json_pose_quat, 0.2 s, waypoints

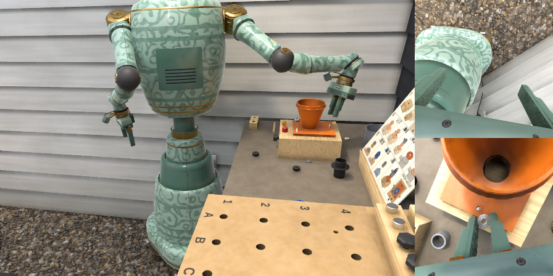R -180 -618 879, -11 31 -94, 93 36 1, 18. L 44 266 728, 6 -10 -99, 91 40 1, 110. Base. Camera -1574 -16 1395, 92 -5 -39, -7 -100 -4
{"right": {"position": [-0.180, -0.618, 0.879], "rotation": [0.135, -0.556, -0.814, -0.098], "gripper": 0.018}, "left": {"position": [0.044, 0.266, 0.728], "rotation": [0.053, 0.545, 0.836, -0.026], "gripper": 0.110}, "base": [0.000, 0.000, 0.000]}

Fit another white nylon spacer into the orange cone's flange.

{"right": {"position": [-0.196, -0.608, 0.872], "rotation": [0.132, -0.608, -0.775, -0.108], "gripper": 0.000}}
